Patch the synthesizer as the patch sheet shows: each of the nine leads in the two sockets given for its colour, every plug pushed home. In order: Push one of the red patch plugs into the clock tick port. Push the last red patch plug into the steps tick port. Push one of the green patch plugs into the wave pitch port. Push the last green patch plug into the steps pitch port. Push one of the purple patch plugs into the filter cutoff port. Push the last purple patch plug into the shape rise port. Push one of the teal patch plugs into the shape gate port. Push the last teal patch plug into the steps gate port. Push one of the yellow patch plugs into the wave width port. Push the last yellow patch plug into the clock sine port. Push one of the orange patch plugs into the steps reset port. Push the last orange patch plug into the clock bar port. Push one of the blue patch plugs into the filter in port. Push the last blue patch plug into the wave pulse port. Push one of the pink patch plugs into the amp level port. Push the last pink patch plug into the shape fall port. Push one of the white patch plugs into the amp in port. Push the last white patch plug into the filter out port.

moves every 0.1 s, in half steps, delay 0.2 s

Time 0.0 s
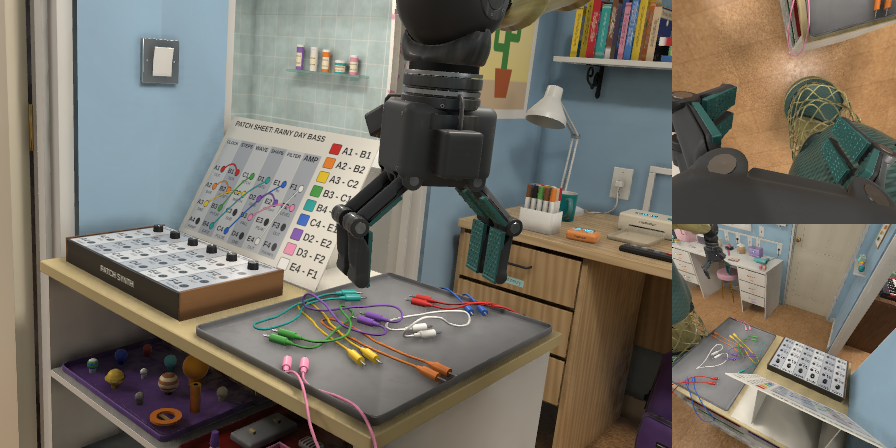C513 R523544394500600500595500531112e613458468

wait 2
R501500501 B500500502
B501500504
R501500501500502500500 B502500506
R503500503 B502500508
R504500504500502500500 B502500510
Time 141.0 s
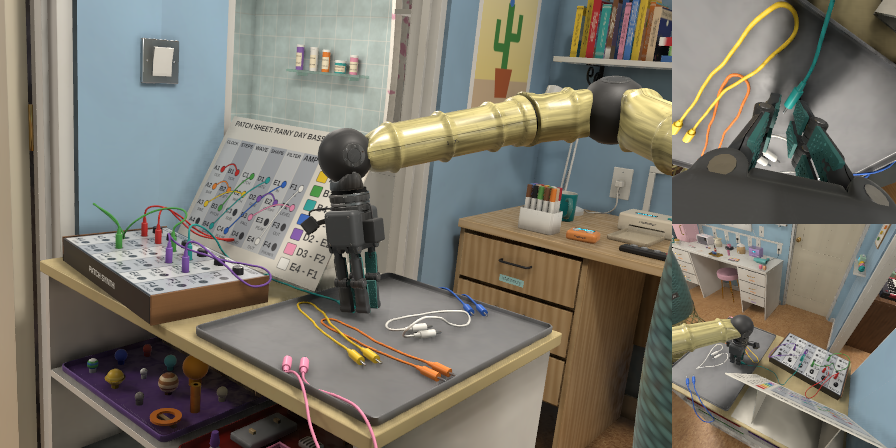C513 R519592514518598489553500585020e622511550

R499460499
R499484499
R500500500
hold
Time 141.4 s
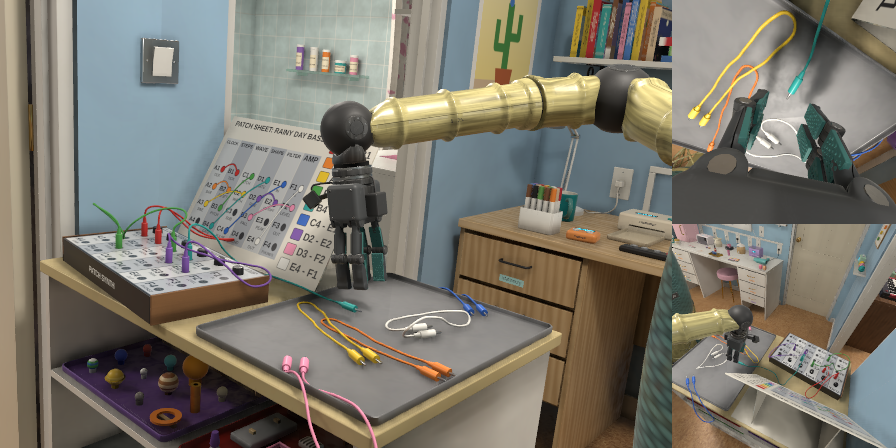C513 R519581514517598489553500585050e624506549

hold
hold
R497490503494500492472
R494480506488500480500
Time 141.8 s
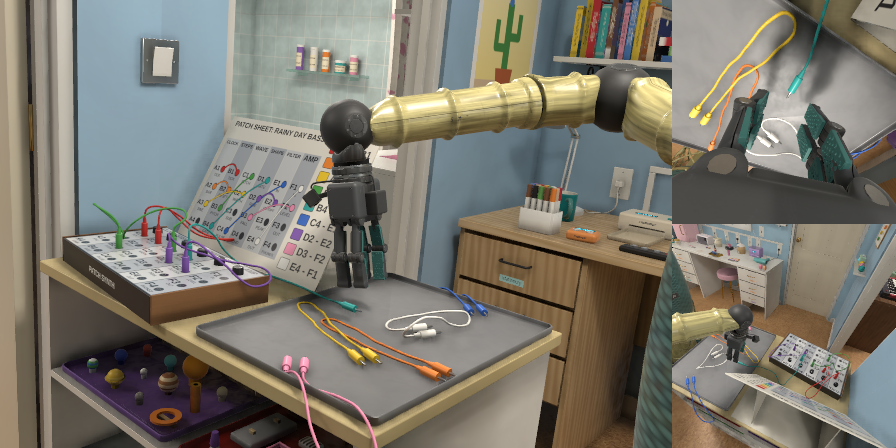C513 R519581514518598489553500585050e624506549

R486478514478498465500
R480484523470498451500
R476494527465498444500e386510465
R479504524467496445500e382502455
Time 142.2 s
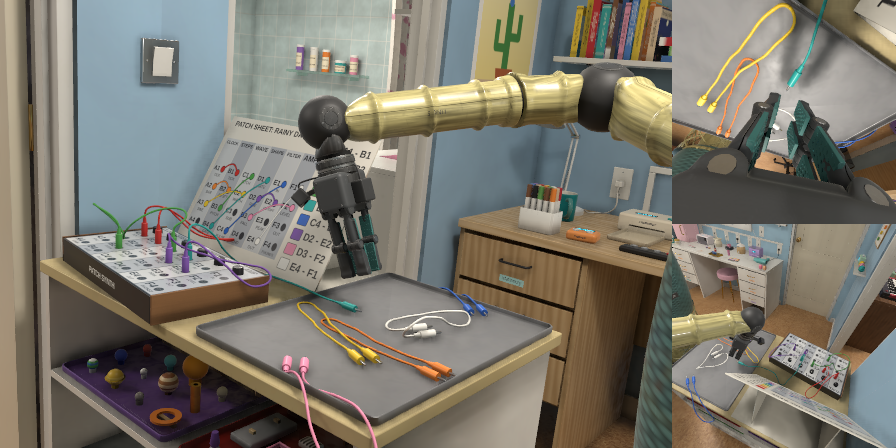C513 R517577517536591478553500585022e616506548

R483508517475496456500e403504459
R489514509483498469500e423492461
R494518506487498476500e422464451
R493518504488498478500e413442432
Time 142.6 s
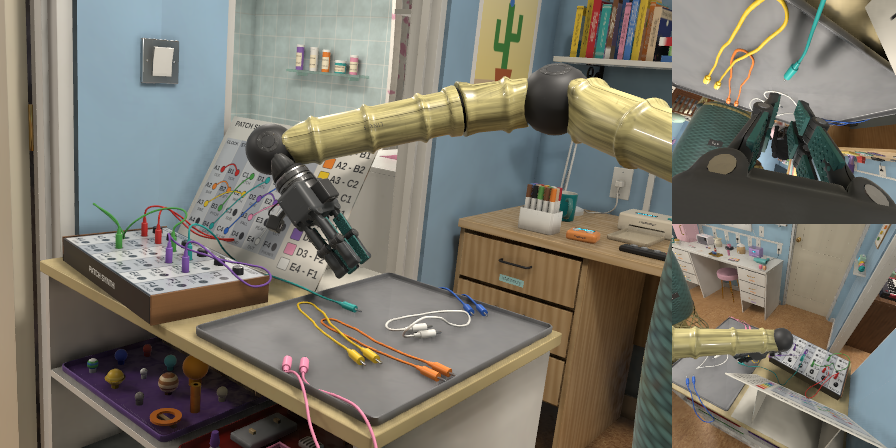C513 R513578521564566461552501586022e594509540

R493516504493500485500e431458444
R494518503499500493500e463490472
R501516504e486502492
R501508501500498500500
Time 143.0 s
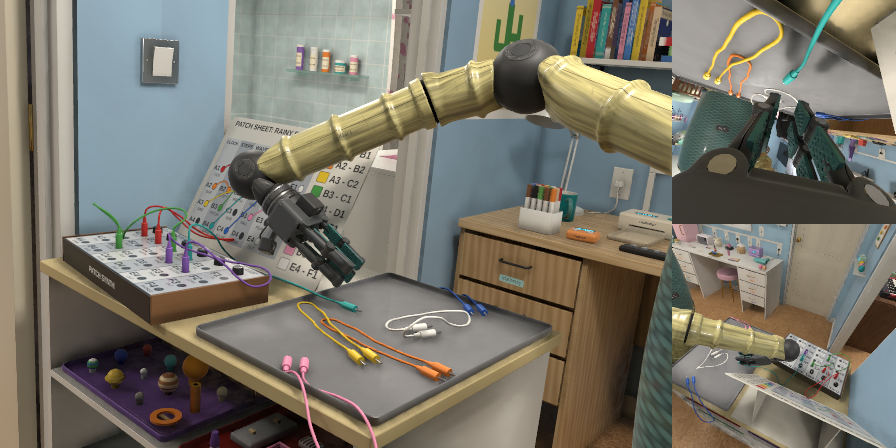C513 R512582522572553456552500586022e578500528

hold
hold
R501514496500502500496
R500526492
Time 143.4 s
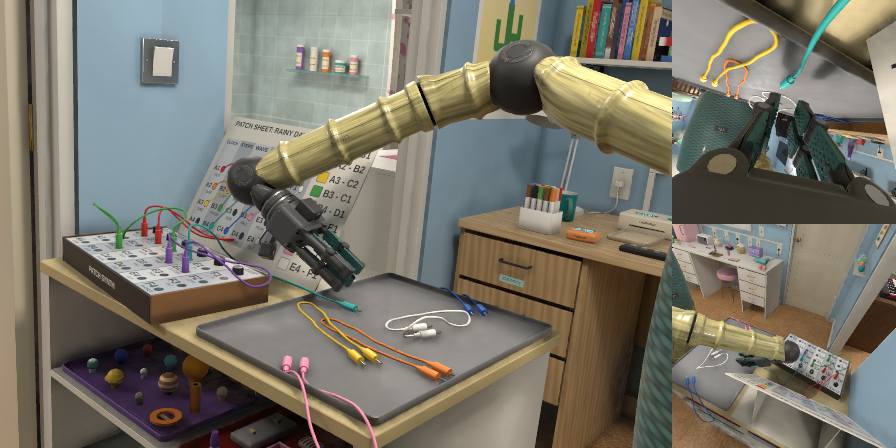C513 R512584523573553457551500586022e576501527

R499526493
R497520497
R500516500
R500516500
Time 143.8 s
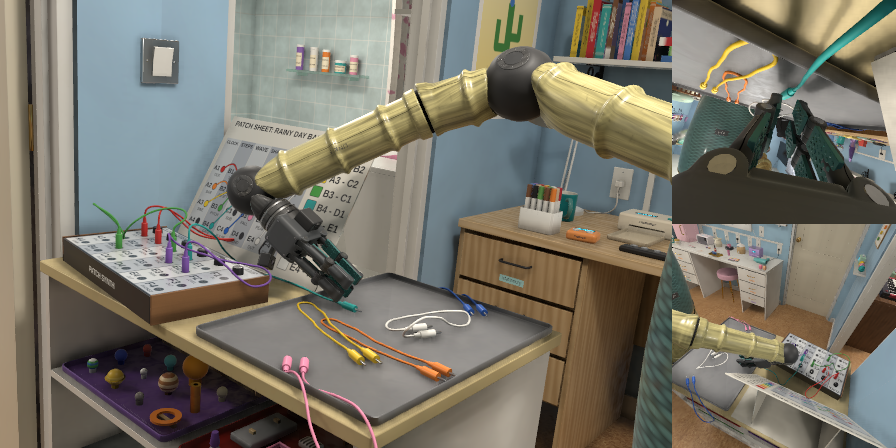C513 R512588522573553456552500586018e575503528

R500510500
R501506499
hold
R500500500500500500482
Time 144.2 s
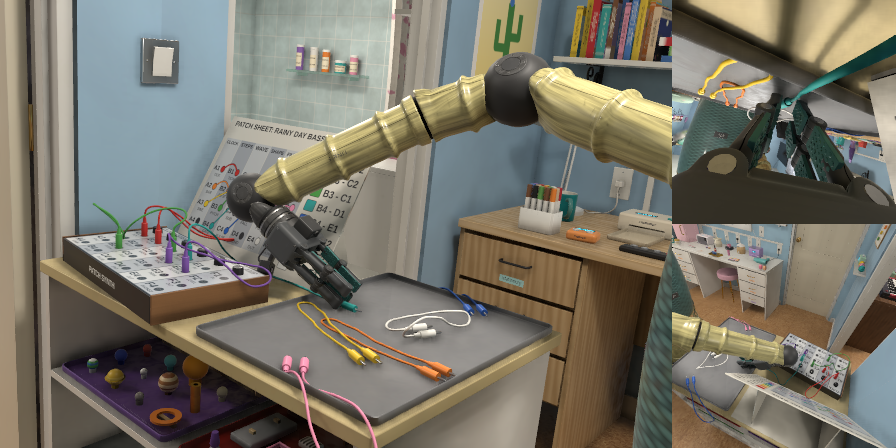C513 R512591522573553456552500586018e575505528

hold
hold
hold
hold
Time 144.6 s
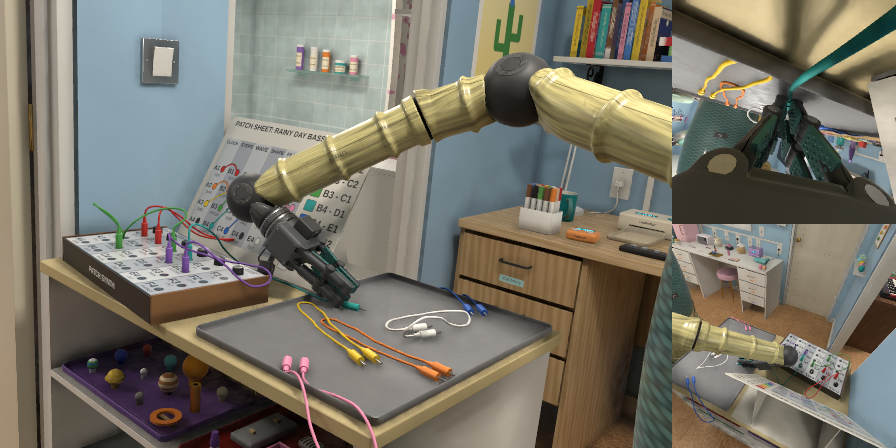C513 R512591522573553456552500586006e575506528

hold
R500470500503500503500
R499436499504500507500e518446496
R493394499509498514500e530414490
R487370499514494522500e541398487
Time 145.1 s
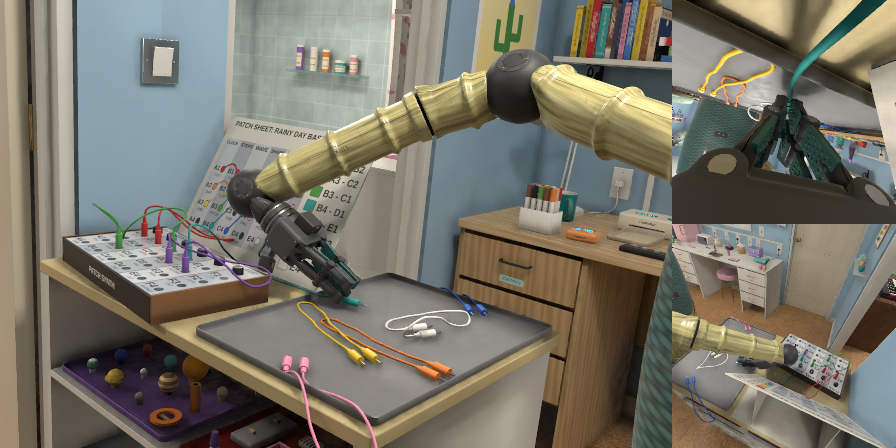C513 R512587522572554457552500586006e576504528

R469364503519492532500e539396480
R449378506519490538500e528412474
R420412511520490542500e504438470
R394446517523490545500e485462469
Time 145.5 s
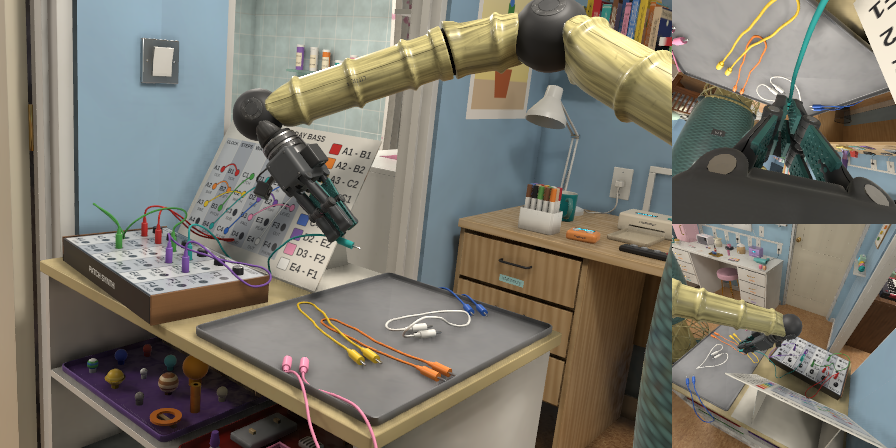C513 R507561522561572467548500588006e583484525

R377478523525490549500e477482472
R370498524523488553500e477494478
R369508526523488556500e481502485
R367512527523488559500e486504492
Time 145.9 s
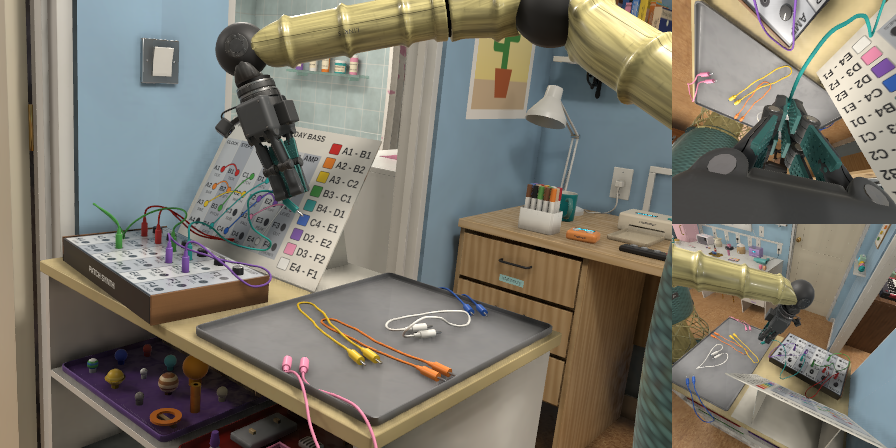C513 R484551526536592484541500591005e581475519

R365512527522488558500
R366512528519488558500
R363518529518488556500
R363516531516490552500e467542496
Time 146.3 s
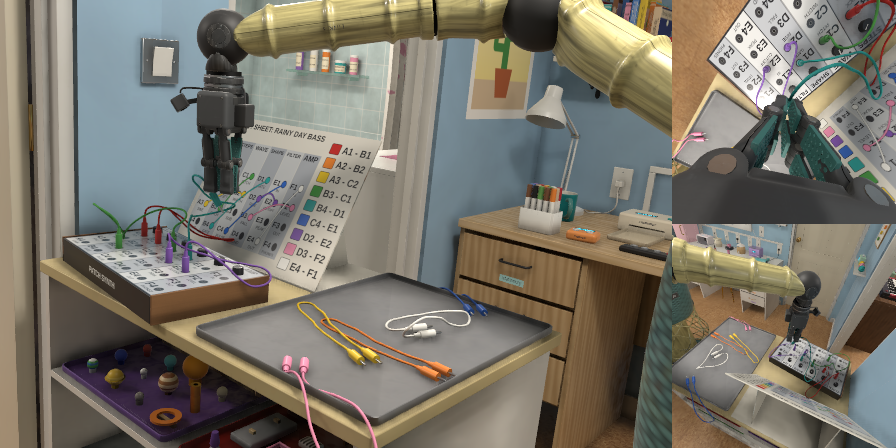C513 R455552532497600501532500595005e575477515

R366516528513492547500e455550489
R372516526512492542500e449560486
R391520523509494534500e455570489
R418522518506496525500e463590506
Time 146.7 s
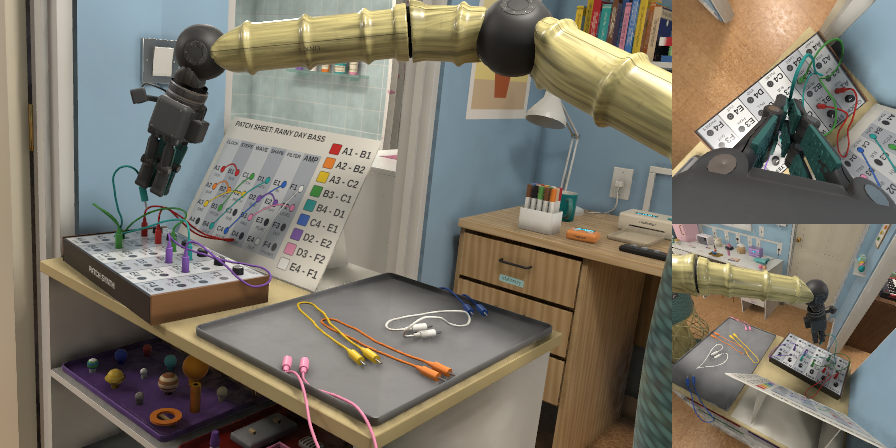C513 R426555538463592509524500597005e567486514

R446522512504498516500e478584512
R470522510502500510500e487562510
R487514504e496532507
Re501512504
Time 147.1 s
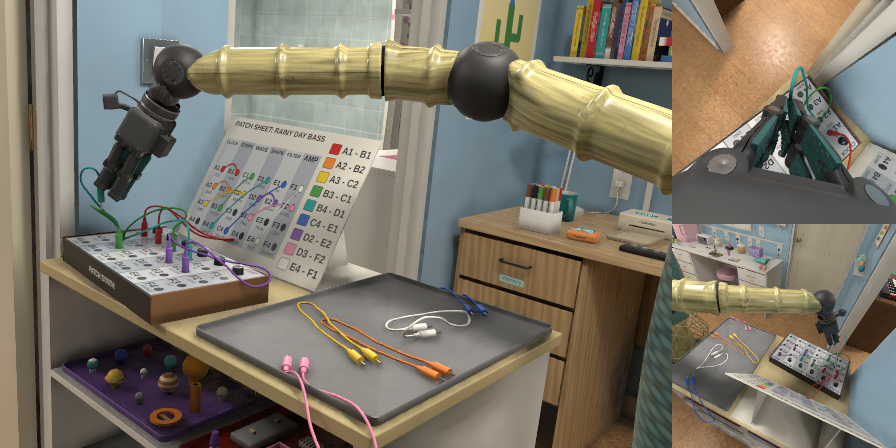C513 R411559542449585511521500598005e558503513

hold
hold
hold
hold
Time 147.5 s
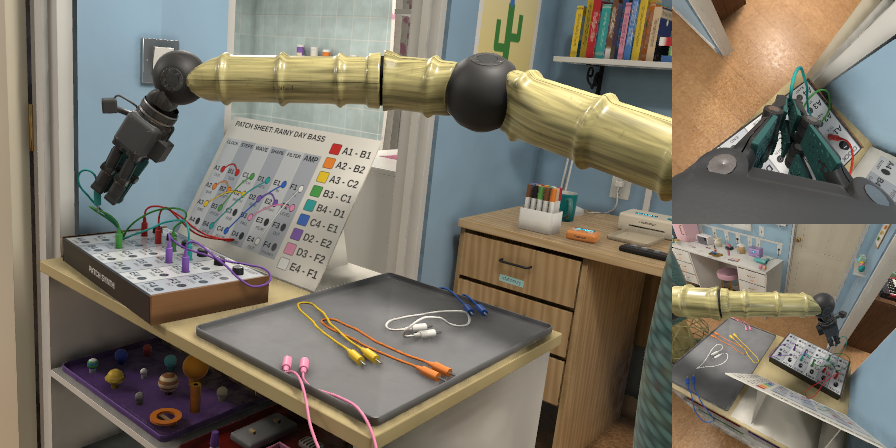C513 R410560542448585511522500598005e558507514

R497506494501522501500
R493514490503548503500
R491518486503564503500
R493522487503566503500
R497534492503546503500
